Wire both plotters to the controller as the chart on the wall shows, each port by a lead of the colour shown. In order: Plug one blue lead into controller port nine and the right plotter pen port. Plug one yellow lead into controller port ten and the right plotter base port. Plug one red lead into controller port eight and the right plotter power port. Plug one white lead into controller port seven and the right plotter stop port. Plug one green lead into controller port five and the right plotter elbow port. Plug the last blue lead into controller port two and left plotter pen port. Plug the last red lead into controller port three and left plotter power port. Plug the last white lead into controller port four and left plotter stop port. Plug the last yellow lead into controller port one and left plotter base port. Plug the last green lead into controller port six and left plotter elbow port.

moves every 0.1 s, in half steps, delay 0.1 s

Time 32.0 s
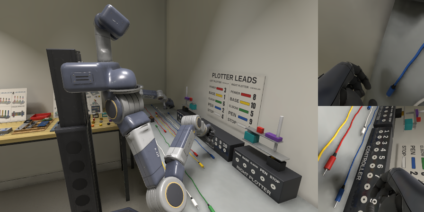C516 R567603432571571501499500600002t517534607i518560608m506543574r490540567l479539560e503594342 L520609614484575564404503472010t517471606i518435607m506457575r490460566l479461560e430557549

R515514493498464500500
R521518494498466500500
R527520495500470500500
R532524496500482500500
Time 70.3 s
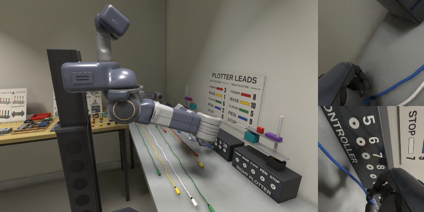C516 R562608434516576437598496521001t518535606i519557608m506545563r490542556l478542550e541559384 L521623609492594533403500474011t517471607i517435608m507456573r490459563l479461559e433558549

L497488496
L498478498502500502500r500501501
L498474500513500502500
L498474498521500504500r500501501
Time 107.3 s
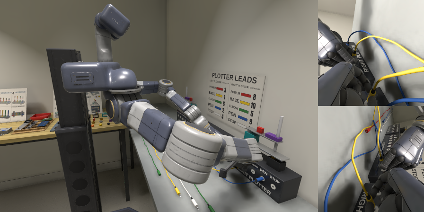C516 R585611397557579522468497595001t518535606i519557608m507545563r490543555l478542551e513541316 L576611427558578525474488596001t518465606i518443609m507455562r489457555l478458550e508542506

R505498503 L505500503
L503500504
R502498502500500500500t500511494i502489493 Lt500488494i502511493
Rt500513493i502488492 Lt500486493i503513492m500500501
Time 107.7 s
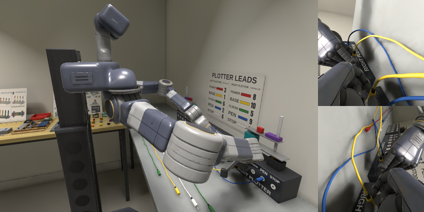C516 R586611397557579522468496595001t518535606i519557608m507545563r490543555l478542551e514541316 L576611427558578525474488596001t518466606i518443609m507455562r489457555l478458550e508542505

Rt500515492i501486491 Lt500484491i503515490
Rt501517490i501485490 Lt501482490i504516489
Rt502519488i502483488 L500498502t501481488i504518487
Rt502520488i502482487 Lt502479487i504520486
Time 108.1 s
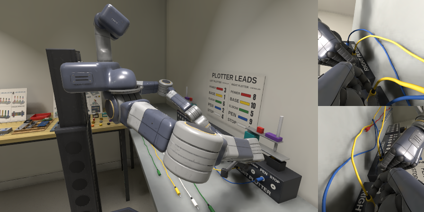C516 R586611397556580522468496595001t518535606i519557608m507545563r490543555l478542551e514541316 L576611428558578525474488596001t518465606i518443609m507455563r489457555l478458550e508542506

Rt502520487i504482487
hold
Li504520485
hold
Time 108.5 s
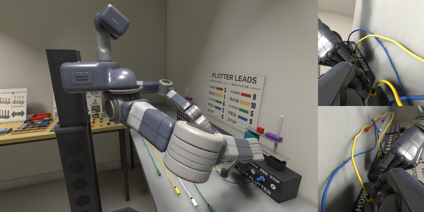C516 R586611397556580522467496594001t518535606i519557608m507545563r490543555l478542551e514541316 L576611428558578525474488596001t518465606i519443609m507455563r489457555l478458550e508542506

hold
hold
hold
hold
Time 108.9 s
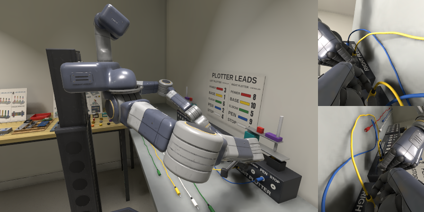C516 R586611398556580522467496594001t518535607i519557608m507545563r490543555l478542551e514541316 L576611428558578525474488596001t518465606i519443609m507455563r489457555l478458550e508542506

hold
hold
hold
hold
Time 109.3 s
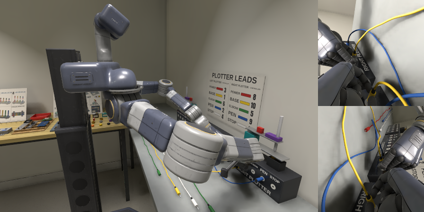C516 R586611397556580522467496594001t518535607i519557608m507545563r490543555l478542551e514541316 L576611428558578525474488596001t518465606i519443609m507455563r489457555l478458550e508542506

R502500502 L502500502
R504500501 L503500504
R507498503 L505500505
R509498502 L507500505
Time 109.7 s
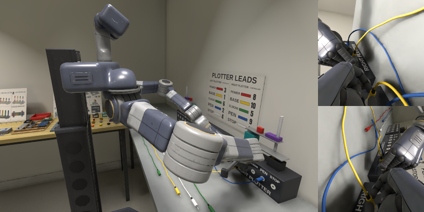C516 R586611397556580522467496594001t518535607i519557608m507545563r490543555l478542551e514541316 L577611428558578525474488596001t518465606i519443609m507455563r489457555l478458550e508542506

R511498502 L509500506
R509500502 L511500506
R509498502
hold
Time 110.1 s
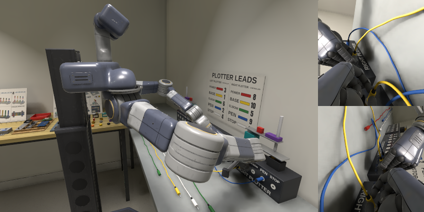C516 R587611398556580523467496594001t518535607i519557608m507545563r490543555l478542551e515542317 L578611428558578525474488596001t518465606i519443609m507455563r489457555l478458550e508542505

hold
R502500502t501516490i503486491 L503498504t501484490i503516489
R498500500500500500500t500506497i501495497 L498498500498500500500t500494497i501506497
R494500499498500502500t500499500i500501500 L494498499499498504500t500501500i500499500
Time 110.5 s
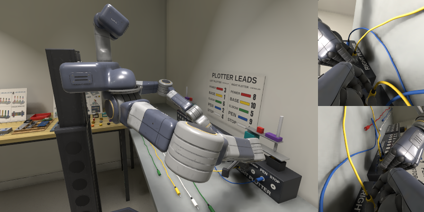C516 R587611398556580523467496594001t518535607i518557608m507545563r490543555l478542551e515542317 L578611428558578525474488596001t518466607i519444609m507455563r489457555l478458550e508542505

R487500498497504505500t500498500i500502500 L487500498498496509500t500502500i500498500
R479500496497504507500t500496501i500504500 L481502496498494509500t500504500i499496500
R475500495497504507500t500496501 L479504496498494509500t501504501i500496499
R483500497t500498500i500503500m500500501r500499501 L485502497t500503500i499496500m500500501r500501501l500500501
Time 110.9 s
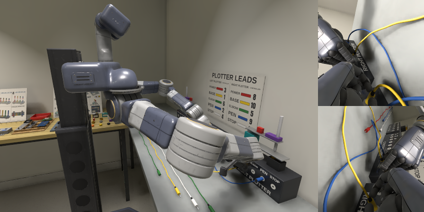C516 R584612397553582520469497595006t518532607i519560608m507545563r490543555l478542551e514539317 L575612427552581526471488595006t518469606i518441609m507455563r489457555l478458550e508542505

Rt500501499m500499505r500498504l500498503 Lt500499500i500497500m500501505r500502504l500502503
R498500500m500499506r501497505l501498506 Lm500501507r500501503l500501503
Ri499500500m500500506r500499506l500499503 Li500500499m500501507r500501506l501502505
Rt500504500i500496500m499499507r500499507l501498506 Lt500496499i500505499m499500507r501501508l501501507
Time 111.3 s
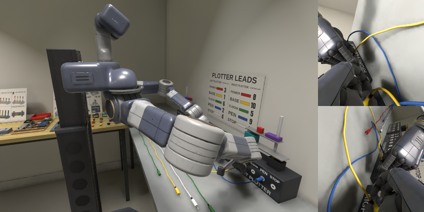C516 R583612397553583519470497595006t518532607i519562608m507544568r490540560l478540555e514538316 L574612427551582526471488595007t518469607i518437609m507456569r490459559l478460553e508542505

Rt499505500i500495500 Lt500495500i500506500
Ri501495500 Li500505500
Ri501495500l500500501 Li501505500m500500501r500500501
Rt500501500i500495500 Lt500503500i501506500
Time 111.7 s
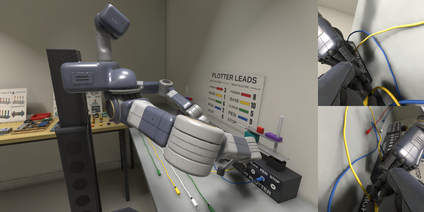C516 R583612397553583519470497595000t517536607i519557608m506543573r490540566l479539559e514538316 L574612427551582526471488595000t518465607i518442608m506456574r491460566l479461560e508542505

Rt500501500i500495500 Lt500500498i501504498
Rt500500498i500497498 Lt501490493i502509493m500500497r500500497l500500498
Rt501509495i502490494m500501498r500501498l501501498 Lt502481488i503514488
Rt502516490i503484489m500500497r500500497 Lt503481488i503515488m500500497r500500497l501500497
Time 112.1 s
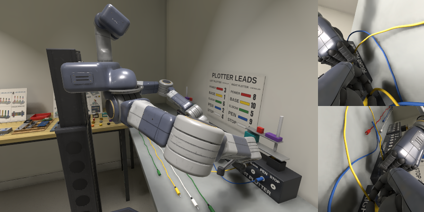C516 R583612397553583519470497595000t517536606i519554608m506543573r490540566l478539559e514538316 L574612427551582526471488595000t518464605i520447606m506456573r490460565l478461559e508542505

Rt503518489i504483488m500500497l501500497 L496496499500500500500t502485493i502513493m500500497r500500497
Rm500500497r500500497l501500497 L496496501t500491496i501509496m500500497l501499497
R502496502t502518490i503484489m500500497r500500497 L500496502t500493498i501507498m500500497r500500497
R507496503m500500497r500500497l500500498 L507496505m500500497r500500497l500500498
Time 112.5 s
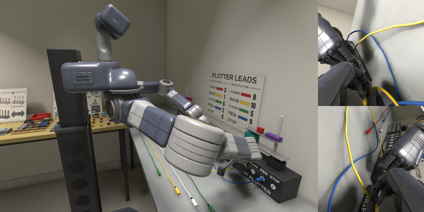C516 R583612397553583519470497595000t518537605i519552607m506543570r490540563l479539556e514538316 L574612427550582526471488595000t518462605i520448606m506456569r491460562l479460556e508542505

R513498504t503518489i504483488m500500497r500500497l500500498 L512498510t501491495i501509495m500500497l500500498
R517498503t503519488i504482487m500500497l500500498 L519500513t501488494i502511494m500500497r499499497l500500498e500494500
R521498504m500500497r500501497l500501498 L523500516t501486493i502512493m500500497l500499498
R525498505l500501498 L528498519t502484492i503514492l500499498
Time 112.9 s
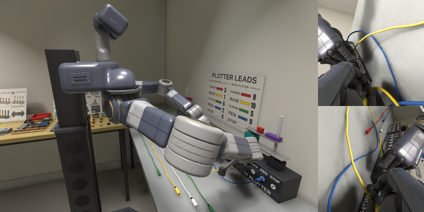C516 R584612396552583519470497595000t518538605i519552607m506543566r490540559l479540553e515539317 L575613427550583525472488595000t518463605i520448606m506456565r490459558l479460553e508542505

R529498504m500501498 L533500522t502483491i503515491m500499498r500499499
R531498504 L535500524t502481490i503516490l500499499
R529498504m500501499r500501499l500501499 L536498526r500499499
Lr500499499
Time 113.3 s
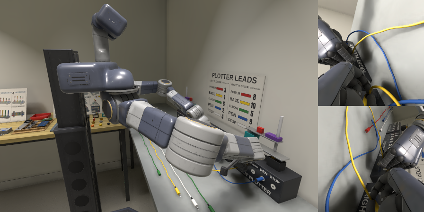C516 R585613397552583520470497595000t518538604i519552606m506544563r490541557l479541552e516540318 L575613427550583525472488595000t519462604i520449605m506455563r490458557l478458551e508543504

Lr500499499
Rr499501499
L533498524
L517496515
L502494508
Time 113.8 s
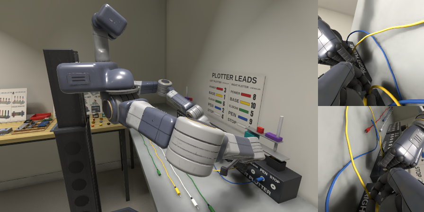C516 R585613397552583520469497595000t518538604i519552606m506544563r490542556l478542551e516540318 L575613427551583525472489595000t519462604i520449605m506455563r490457556l478458551e508543504

L503496506
L510498508
L516498511t502482489
L521498514i504517489
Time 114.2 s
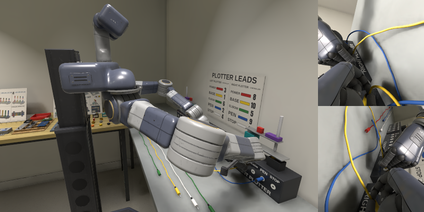C516 R585613397552583520469496595000t519538603i520552606m506544563r490542556l478542551e516539318 L574613427551582526471488595000t518461605i519448606m506455563r490457556l478458551e508543505

L526498519e503492495
L533498522
L536498526
L540498527
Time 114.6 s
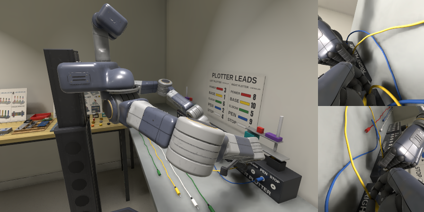C516 R585613397552583520469496595000t519538604i519552606m506544563r490542556l478542551e516540318 L575613427550583525472488595000t518461604i520449605m506455563r490457556l478458551e508542504

L540498527
hold
hold
L519498515500498500500t502484493i503514493m500500501r500500501
L501500504t500493497i501504498m500502503r500500503l500500502
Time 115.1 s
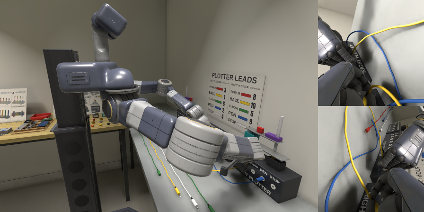C516 R585613397552583520469497595000t519538604i519552606m506544563r490542556l478542551e517540318 L575613427551583524473489596000t519461603i520449605m506455563r490457556l478458551e508542504

L498500502t500503502i499493502m500501506r500502508l501503505
L498498502500498502500t499507503i498490502m500501510r500501506l501503507
L498496502500498502500t499508503i498489501
L499498504500498502500t499507502m500500503r500500502l500500504
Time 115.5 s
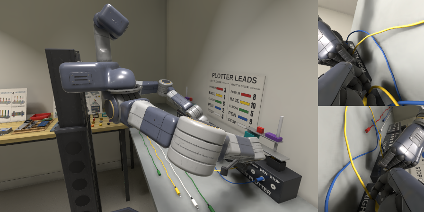C516 R585613397551583520469496595000t519538603i520552605m506544563r490542556l478542551e516539318 L574612427551582525472488595000t518464606i519443607m506457569r490459562l479461556e508542505

Lt500502500i500498500m500499502r500500502l500500502
L500500502500498500500i500501500
Lt500499499r500500502
Lt500499499r500501501
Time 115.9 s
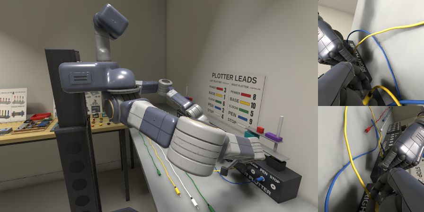C516 R585613397552583520469496595000t519538603i520552605m506544563r490542556l478542551e516539318 L574612428550582526470488595008t517469607i518437608m506456574r490459565l479461560e508542505

L500502502
hold
L503504504
hold
hold
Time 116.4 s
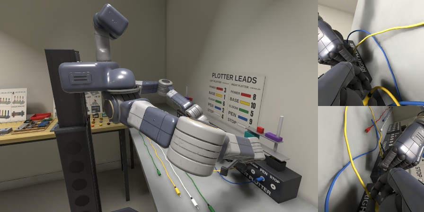C516 R585613397552583520469496595000t519538603i520552605m506544563r490542556l478542551e516539318 L574612428550582526470488595007t517469606i518437608m506456574r490460566l479461560e508542505

hold
Lt500496500i500505500
hold
Li500505500
Lt500498500i500505500
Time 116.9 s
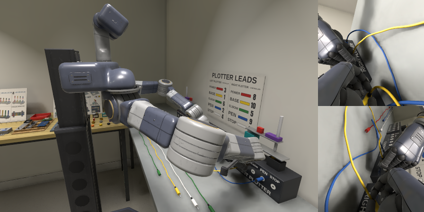C516 R585613397552583520469496595000t519538603i520552605m506544563r490542556l478542551e516539318 L574612428550582526470488595004t517467606i518440608m506456574r490460566l479461560e508542505

Lt500498500i500505500
Lt500498500i500501500
L502502502t501496497i501505496m500500499r500500499l500500499
Lt502490493i503511492m500500497r500500497l501500497
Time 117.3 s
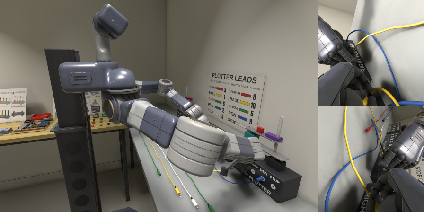C516 R585613397552583520469496595000t519538603i520552605m506544563r490542556l478542551e516539318 L574612427550582526470488595000t517465607i518444609m506456574r490460566l479461560e508542505

Lt502484489i504517488
Lt502484490i504517489m500500497r500500497l501499497
L505498503t502484492m500500497r500500497l501500497
L509498504t502484492i503515491m500500497l500500498
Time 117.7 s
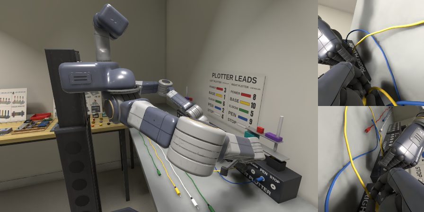C516 R585613397552583520469496595000t519538603i520552605m506544563r490542556l478542551e516539318 L574613428550583527470488595000t518461604i519448605m506456571r490460563l479461557e508542504

L516498507t503483491i504515490m500500497r500500497l500500498
L521498512m500500497l500500498e502492498
L527498515i503515490m500500497r500499497l500499498
L532498520m500500497l500499498
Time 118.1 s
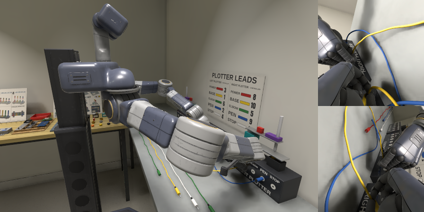C516 R585613397552583520469496595000t519538603i520552606m506544563r490542556l478542551e516540318 L575613427550583526471488595000t518461603i520449605m507456567r491460559l479461554e508542504

L538498525
L542498528m500499498r499499499l500499499
L543498530
L543496530
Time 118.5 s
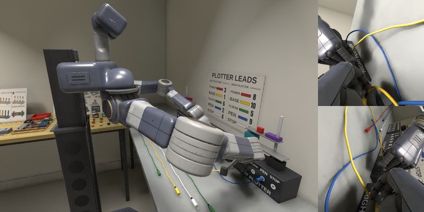C516 R585613397552583520469497595000t519538604i519552606m506544563r490542556l478542551e517540318 L575613427550583525472488595000t519461603i520450603m507456564r490459557l479460552e509542504

Li502514494r500499499l500499499
hold
hold
L519500515500498500500t500486493i502511494r500499500l500500501
L503502504500500500500t498494498i500502499m500501504r500501504
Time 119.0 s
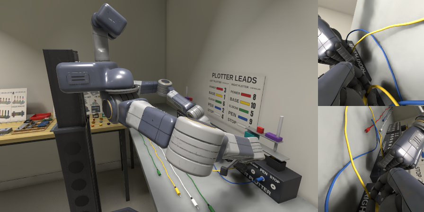C516 R585613397552583520469496595000t519538604i519552606m506544563r490542556l478542551e517540318 L576613427550583525472488595000t521460603i520451604m507455563r490458556l478458551e509542504

L500500500t497505502i498491502m500500507r500502508l501502505
L500498502t497509504i498487503m500501510r500501506l501503507
L498494502500498502500t497510504i498488503r500501503l501502506
L495492505t497509502r500500502l500501504
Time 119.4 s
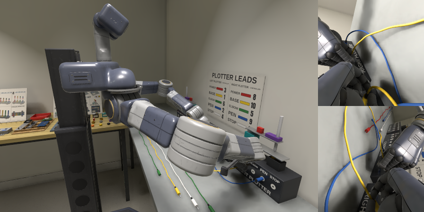C516 R585613397552583520469496595000t519538603i520552605m506544563r490542556l478542551e516539318 L575613427551583525472488595000t520463605i519443606m507456570r490459563l479460556e508543504

L497496507500498500500i500499500r500500502
Lt499502499r500500502e502494498
Lt500498499r500500502
Lt501497499
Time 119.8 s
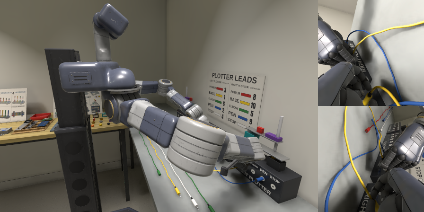C516 R585613397552583520469496595000t519538603i520552606m506544563r490542556l478542551e516539318 L574612427550582526471488595009t517471607i518438608m507457574r490459565l478461559e508542505

hold
hold
Lt500496500i500505500
hold
